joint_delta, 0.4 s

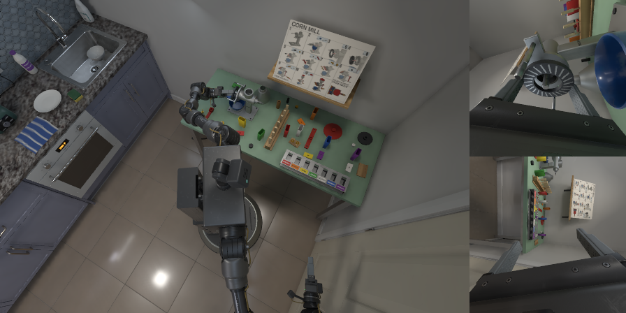R joints 2 69 21 116 -61 47 138, 403 -343 295, 19 95 -24, -14 27 95, 110. L joints 122 141 -111 63 -67 79 73, 118 710 162, 96 -21 19, 27 42 -87, 88. Torso joints 777. Base. Camera 123 -297 1489, -2 38 -92, 100 -6 -5

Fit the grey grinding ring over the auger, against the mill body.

R499500501499499501498500 L504502506504496494502490 B500500500
